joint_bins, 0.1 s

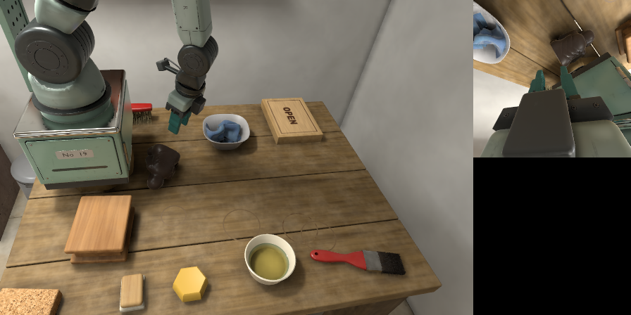R joints 7 27 2 145 19 22 13, 229 -19 157, -22 16 -96, -60 -80 0, 34. Camera 211 -693 692, 19 69 -70, 98 -19 9

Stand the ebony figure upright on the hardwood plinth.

143 128 136 129 122 126 104 200
